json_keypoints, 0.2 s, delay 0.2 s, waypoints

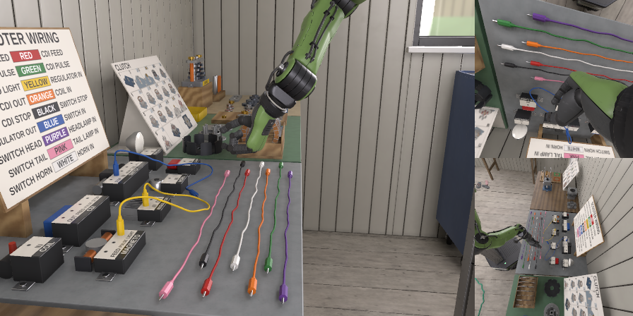R 279 -551 111, 43 -88 -21, 6 26 -96, 11, tips 15 29 124, 15 65 125, 6 44 74, -10 40 66. Base. Camera 848 295 358, -56 -78 -28, -81 58 0
{"arm": {"points": [227.1, -445.6, 136.3, 277.9, -554.9, 126.1, 279.7, -547.0, 96.6], "thumb": [14.8, 28.6, 124.0], "index": [15.0, 64.6, 125.3], "middle": [6.3, 43.7, 74.4], "ring": [-9.9, 40.3, 65.9]}, "base": [0.0, 0.0, 0.000]}

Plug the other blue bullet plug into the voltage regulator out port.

{"arm": {"points": [259.4, -435.9, 137.4, 292.4, -551.1, 120.4, 301.9, -540.0, 92.8], "thumb": [14.7, 28.9, 124.2], "index": [14.7, 64.7, 125.2], "middle": [6.2, 43.8, 74.5], "ring": [-9.9, 39.9, 65.6]}, "base": [0.1, 0.0, 0.001]}
